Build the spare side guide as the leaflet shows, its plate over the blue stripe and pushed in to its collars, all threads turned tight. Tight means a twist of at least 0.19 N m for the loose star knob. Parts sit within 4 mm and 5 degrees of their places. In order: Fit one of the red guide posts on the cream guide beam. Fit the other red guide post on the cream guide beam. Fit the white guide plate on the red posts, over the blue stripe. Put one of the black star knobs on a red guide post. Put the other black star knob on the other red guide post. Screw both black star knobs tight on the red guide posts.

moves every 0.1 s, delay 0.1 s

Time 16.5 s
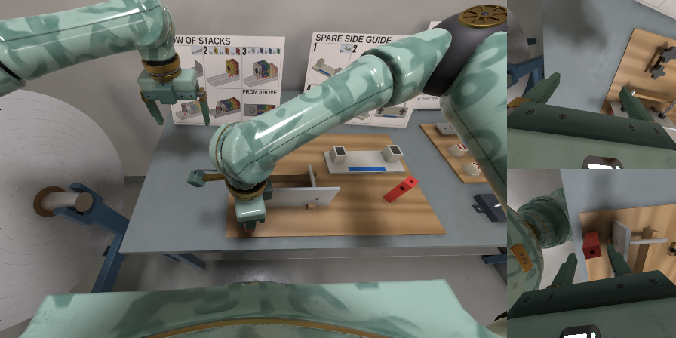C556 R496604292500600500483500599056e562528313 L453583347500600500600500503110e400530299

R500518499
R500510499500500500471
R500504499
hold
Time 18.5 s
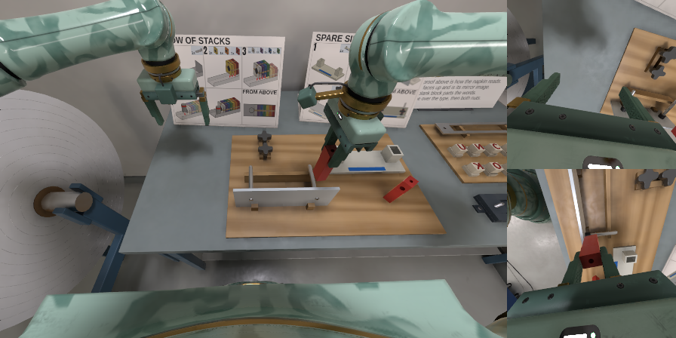C556 R544582316499600500488500599032e610520292 L453583347500600500600500503110e400531299

R562505531501502499500
R562505531501503499500
R563505531
R563504531500502499500
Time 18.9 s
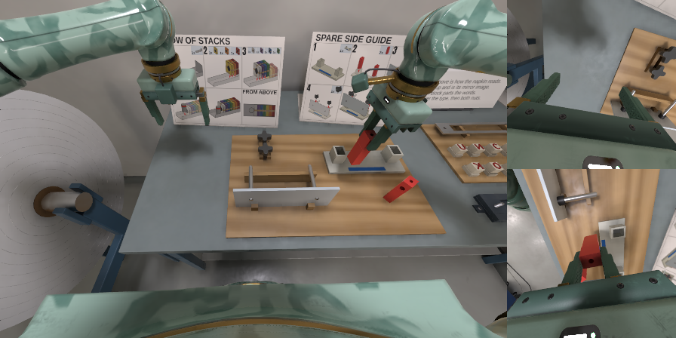C556 R571584330499600500491500600032e622527281 L453583347500600500600500503110e400531299

R563504531501502499500
R562505530501502499500
R561507530501503499500
R556510527
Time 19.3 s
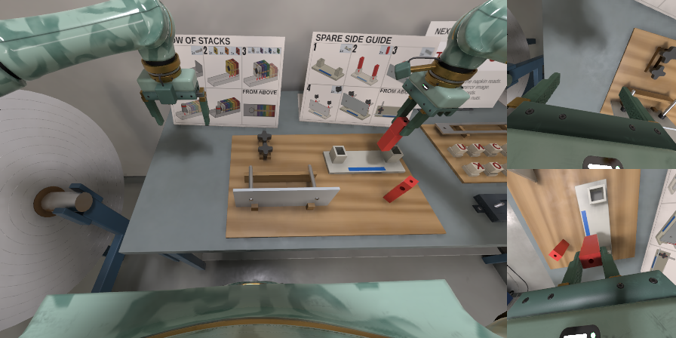C556 R597586343499600500494500600032e625530276 L453583347500600500600500503110e399531299

R543515521
R528518513500501499500
R514514506
R505509501
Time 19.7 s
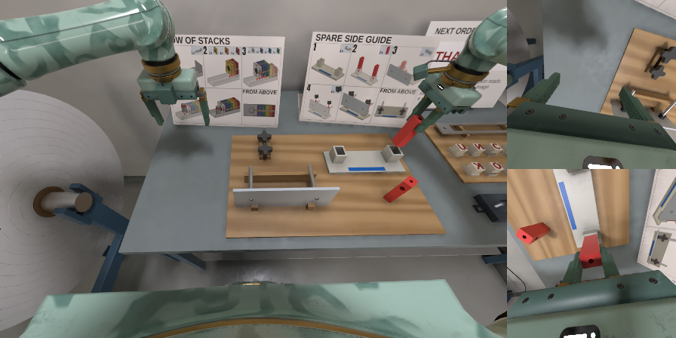C556 R613592351499600499496501600032e623534279 L453583347500600500600500503110e399531299

R501506499
R500504499
hold
hold
